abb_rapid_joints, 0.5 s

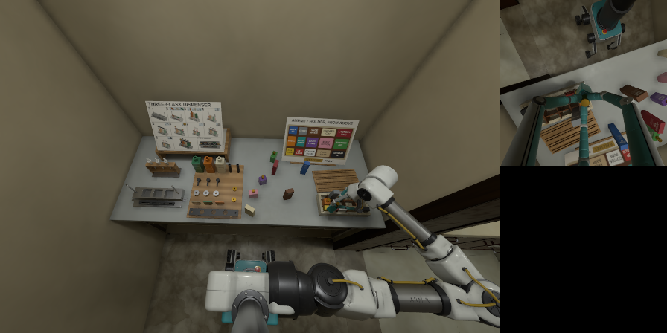R joints 72 96 -66 135 99 -88 -3, 360 -415 218, 2 11 -99, 74 67 9, 12, tips 0 -10 198, 12 7 199, -11 7 199. Torso joints 411. Base. Camera 50 -9 1100, 50 2 -87, 3 -100 -1
MoveAbsJ [72.1,96.3,-66.1,134.6,99.3,-87.6,-3.3], vmax, fine, tool0;
g_MoveTo 11.5;
Set_thumb [0.0,-9.6,198.0];
Set_index [11.9,7.2,198.6];
Set_middle [-10.9,7.1,198.8];
Set_torso [411.3];
Set_base [0.0,0.0,0.0];

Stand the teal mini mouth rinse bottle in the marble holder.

MoveAbsJ [68.1,95.4,-66.9,125.2,93.5,-81.3,24.8], vmax, fine, tool0;
g_MoveTo 13.4;
Set_thumb [0.0,7.0,192.0];
Set_index [-15.1,-5.9,186.6];
Set_middle [15.9,-5.4,186.8];
Set_base [-0.1,-0.2,0.0];
